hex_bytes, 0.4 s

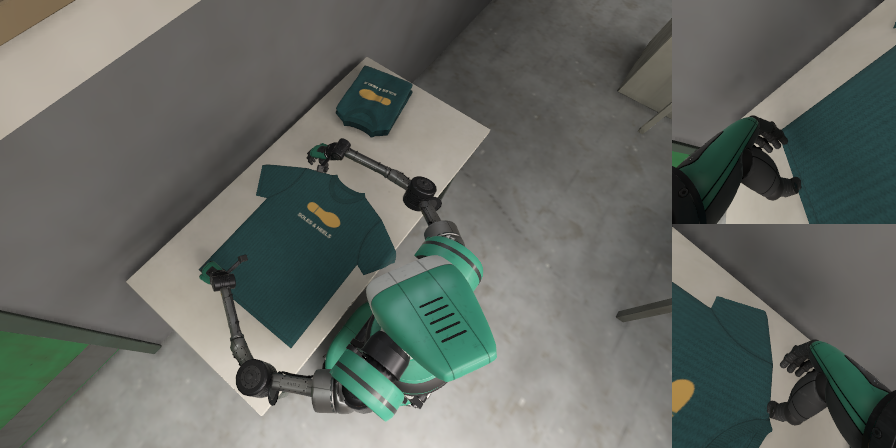R -69 1325 837, 0 100 -1, -79 0 62, 54, tips 15 13 124, 21 81 125, 4 82 125, -12 82 122, -28 83 109. L -435 1362 372, -1 100 0, 79 0 -62, 54, tips 15 -12 125, 21 -81 125, 4 -82 125, -12 -82 122, -28 -84 109. Base. Camera 2248, 0 92 40, 100 0 0

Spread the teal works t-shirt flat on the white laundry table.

80683D96B7F67F980273F7FC80D7FF8008008008007F48008008008008008008007C97BD8E78008008007397F87F37F980D80980080080E80080080080080280E804800800800
